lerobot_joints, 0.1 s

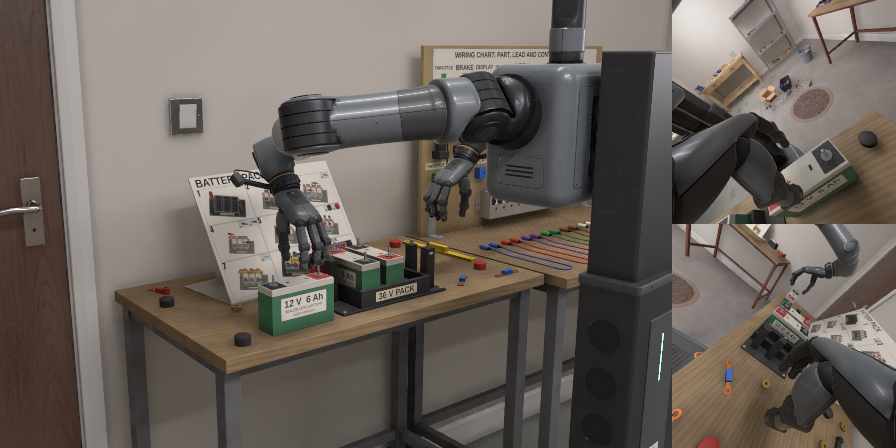R joints 16 70 -23 125 95 -66 -42, 451 -196 151, 0 0 -100, 12 99 0, 56, tips 17 10 124, 27 83 125, 6 83 125, -16 83 122. L joints 50 77 -60 109 106 -109 -141, 424 338 141, 0 0 -100, 100 -10 0, 56, tips 17 -10 124, 27 -83 125, 6 -83 125, -16 -83 121. Torso joints 697. Base. Camera -695 1298 538, 71 -67 -22, -69 -72 0
{"right_j1.pos": 16.3, "right_j2.pos": 70.1, "right_j3.pos": -22.7, "right_j4.pos": 124.8, "right_j5.pos": 95.0, "right_j6.pos": -66.5, "right_j7.pos": -41.7, "right_grip.pos": 58, "right_thumb_x.pos": 16.9, "right_thumb_y.pos": 10.5, "right_thumb_z.pos": 123.6, "right_index_x.pos": 26.8, "right_index_y.pos": 82.6, "right_index_z.pos": 124.7, "right_middle_x.pos": 5.6, "right_middle_y.pos": 82.8, "right_middle_z.pos": 124.7, "right_ring_x.pos": -15.8, "right_ring_y.pos": 83.4, "right_ring_z.pos": 121.5, "left_j1.pos": 50.4, "left_j2.pos": 76.5, "left_j3.pos": -59.9, "left_j4.pos": 109.1, "left_j5.pos": 105.7, "left_j6.pos": -108.7, "left_j7.pos": -140.8, "left_grip.pos": 58, "left_thumb_x.pos": 16.5, "left_thumb_y.pos": -10.3, "left_thumb_z.pos": 123.6, "left_index_x.pos": 26.8, "left_index_y.pos": -82.9, "left_index_z.pos": 125.1, "left_middle_x.pos": 5.6, "left_middle_y.pos": -82.9, "left_middle_z.pos": 124.8, "left_ring_x.pos": -15.8, "left_ring_y.pos": -83.4, "left_ring_z.pos": 121.2, "t1.pos": 697.5, "forward.pos": 0.0, "left.pos": 0.0, "turn_left.pos": 0.0}

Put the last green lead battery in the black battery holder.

{"right_j1.pos": 16.3, "right_j2.pos": 70.1, "right_j3.pos": -22.8, "right_j4.pos": 124.8, "right_j5.pos": 95.0, "right_j6.pos": -66.5, "right_j7.pos": -41.7, "right_grip.pos": 58, "right_thumb_x.pos": 17.3, "right_thumb_y.pos": 9.7, "right_thumb_z.pos": 123.5, "right_index_x.pos": 27.1, "right_index_y.pos": 83.0, "right_index_z.pos": 124.6, "right_middle_x.pos": 5.6, "right_middle_y.pos": 82.7, "right_middle_z.pos": 124.6, "right_ring_x.pos": -15.7, "right_ring_y.pos": 83.8, "right_ring_z.pos": 121.5, "left_j1.pos": 49.9, "left_j2.pos": 75.7, "left_j3.pos": -60.3, "left_j4.pos": 108.5, "left_j5.pos": 104.8, "left_j6.pos": -108.1, "left_j7.pos": -140.9, "left_grip.pos": 64, "left_thumb_x.pos": 16.5, "left_thumb_y.pos": -6.3, "left_thumb_z.pos": 123.5, "left_index_x.pos": 26.8, "left_index_y.pos": -86.9, "left_index_z.pos": 125.1, "left_middle_x.pos": 5.6, "left_middle_y.pos": -86.9, "left_middle_z.pos": 124.8, "left_ring_x.pos": -15.9, "left_ring_y.pos": -87.4, "left_ring_z.pos": 121.2, "t1.pos": 697.4, "forward.pos": 0.1, "left.pos": 0.0, "turn_left.pos": 0.0}
